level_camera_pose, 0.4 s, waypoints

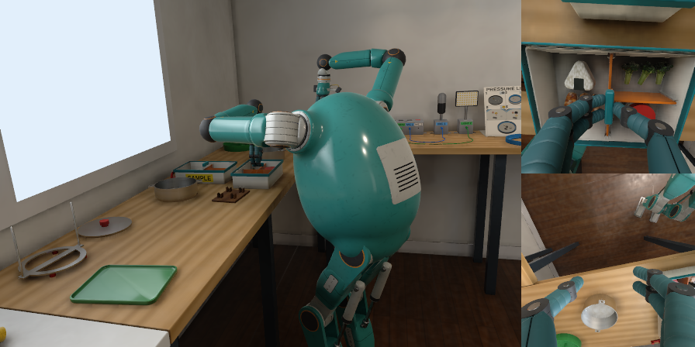R 269 263 1977, -7 100 4, -44 0 -90, 70, tips 0 -44 146, 12 43 147, -12 43 147. L -41 424 1776, -1 100 0, 30 1 95, 7, tips 0 14 144, 12 -10 146, -12 -10 146. Base. Camera 507, -2 26 97, 100 7 0
R567566744493600504456500410070t500500500i500500500m500500500 L490606694499600500530501595007t500500500i500500500m500500500 B500500500

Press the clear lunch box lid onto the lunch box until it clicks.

L490608694499600499530501595000t500486493i500511495m500511495
